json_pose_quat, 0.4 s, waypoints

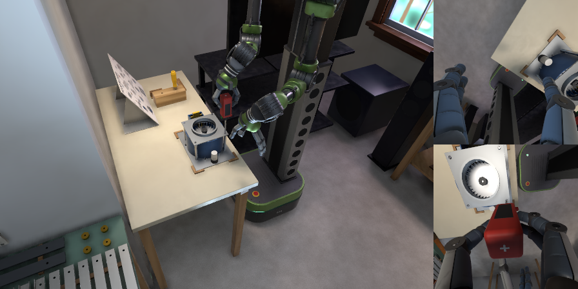R 406 143 1102, 1 0 -100, -100 4 -1, 35, tips 0 -27 145, 12 25 146, -12 26 145. L 402 343 1039, 0 -1 -100, 50 -86 1, 126, tips 0 75 146, 12 -74 146, -12 -74 147. Base. Camera 857 1047 1867, -29 -64 -71, -91 41 1
{"right": {"position": [0.406, 0.143, 1.102], "rotation": [0.005, -0.693, 0.721, -0.001], "gripper": 0.035, "thumb": [0.000, -0.027, 0.145], "index": [0.012, 0.025, 0.146], "middle": [-0.012, 0.026, 0.145]}, "left": {"position": [0.402, 0.343, 1.039], "rotation": [0.003, 0.965, 0.261, 0.001], "gripper": 0.126, "thumb": [0.000, 0.075, 0.146], "index": [0.012, -0.074, 0.146], "middle": [-0.012, -0.074, 0.147]}, "base": [0.000, 0.000, 0.000]}

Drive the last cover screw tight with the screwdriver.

{"right": {"position": [0.405, 0.143, 1.108], "rotation": [0.006, -0.693, 0.721, -0.002], "gripper": 0.020, "thumb": [0.000, 0.006, 0.131], "index": [0.012, -0.002, 0.136], "middle": [-0.012, -0.002, 0.135]}, "left": {"position": [0.402, 0.342, 1.039]}}
